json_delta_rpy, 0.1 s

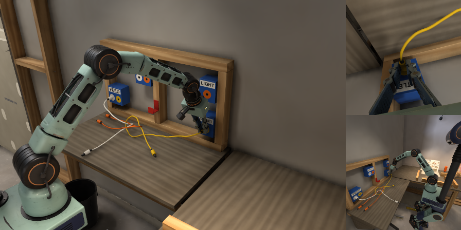R 707 -105 122, 43 5 -90, -11 99 0, 16. Camera -232 -777 776, 66 60 -45, 66 -75 -1

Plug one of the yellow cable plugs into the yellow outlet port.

{"arm": {"position": {"x": 2.9, "y": 1.0, "z": 0.3}, "grip": 0.00}}
